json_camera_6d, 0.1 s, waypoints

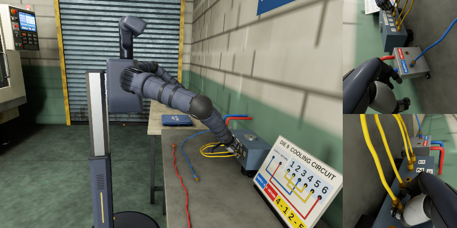R 367 228 1169, 65 72 25, -7 -27 96, 5, tips 17 32 124, 16 60 125, 7 45 63, -10 43 56, -23 42 50. L 243 -11 1635, 63 66 41, -32 -26 91, 19, tips 15 -23 124, 15 -71 125, 7 -44 74, -10 -41 66, -22 -40 59. Base. Camera 1459, 3 -96 -27
{"right": {"position": [0.367, 0.228, 1.169], "rotation": [-0.761, 0.636, 0.126, -0.070, -0.274, 0.959], "gripper": 0.005, "thumb": [0.017, 0.032, 0.124], "index": [0.016, 0.060, 0.125], "middle": [0.007, 0.045, 0.063], "ring": [-0.010, 0.043, 0.056], "little": [-0.023, 0.042, 0.050]}, "left": {"position": [0.243, -0.011, 1.635], "rotation": [-0.709, 0.704, -0.047, -0.317, -0.258, 0.913], "gripper": 0.019, "thumb": [0.015, -0.023, 0.124], "index": [0.015, -0.071, 0.125], "middle": [0.007, -0.044, 0.074], "ring": [-0.010, -0.041, 0.066], "little": [-0.022, -0.040, 0.059]}, "base": [0.000, 0.000, 0.000]}

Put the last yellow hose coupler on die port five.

{"right": {"position": [0.371, 0.228, 1.170], "rotation": [-0.759, 0.638, 0.127, -0.069, -0.273, 0.959], "gripper": 0.009, "thumb": [0.017, 0.029, 0.124], "index": [0.016, 0.063, 0.125], "middle": [0.007, 0.045, 0.063], "ring": [-0.010, 0.043, 0.055], "little": [-0.022, 0.041, 0.050]}, "left": {"position": [0.244, -0.010, 1.635], "rotation": [-0.712, 0.701, -0.043, -0.311, -0.260, 0.914], "gripper": 0.019, "thumb": [0.015, -0.023, 0.124], "index": [0.015, -0.071, 0.125], "middle": [0.006, -0.044, 0.073], "ring": [-0.010, -0.041, 0.066], "little": [-0.021, -0.040, 0.059]}, "base": [0.000, 0.000, -0.001]}
